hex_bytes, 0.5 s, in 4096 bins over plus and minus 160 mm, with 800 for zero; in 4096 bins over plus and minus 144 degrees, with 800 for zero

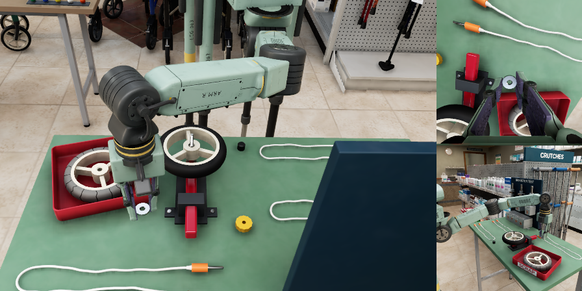R -110 578 455, 0 100 0, -96 0 -28, 25. Camera 670, 4 68 73, 100 -6 0

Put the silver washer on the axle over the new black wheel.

532568483800800800D51
